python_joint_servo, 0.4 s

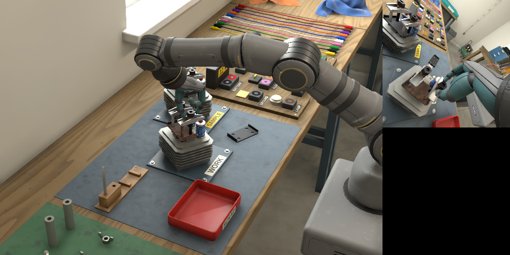R joints -22 48 -18 54 -14 105 131, 521 25 155, 0 0 -100, -58 -82 0, 14, tips 13 20 104, 13 58 105, 5 36 62. Torso joints 498. Base. Camera 9 1082 887, 36 -75 -55, -90 -44 2
arm.servo_j([-0.387, 0.841, -0.320, 0.945, -0.236, 1.829, 2.294])
arm.gripper.move(0.014)
arm.move_thumb(0.013, 0.020, 0.104)
arm.move_index(0.013, 0.058, 0.105)
arm.move_middle(0.005, 0.036, 0.062)
torso.move(0.498)
base.move(0.000, 0.000, 0.000)

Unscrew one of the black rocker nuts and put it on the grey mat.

arm.servo_j([-0.392, 0.834, -0.319, 0.959, -0.245, 1.817, 2.283])
arm.gripper.move(0.006)
arm.move_thumb(0.012, 0.026, 0.104)
arm.move_index(0.013, 0.051, 0.105)
